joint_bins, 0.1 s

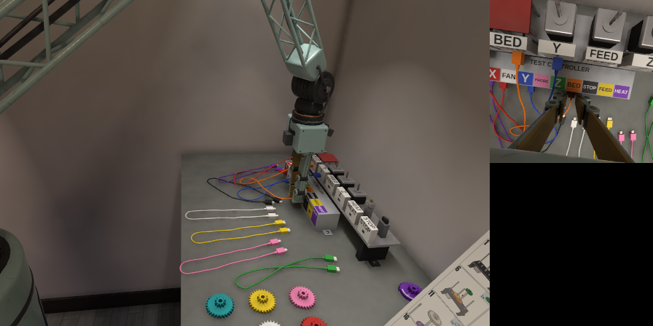R joints 19 47 99 -1 34 27, 798 -271 48, 1 -2 -100, -71 -70 0, 23. Torso joints 166. Base. Camera -18 -588 573, 75 48 -45, 56 -82 8

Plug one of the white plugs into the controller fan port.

128 125 127 128 132 130 37 128 128 128 128
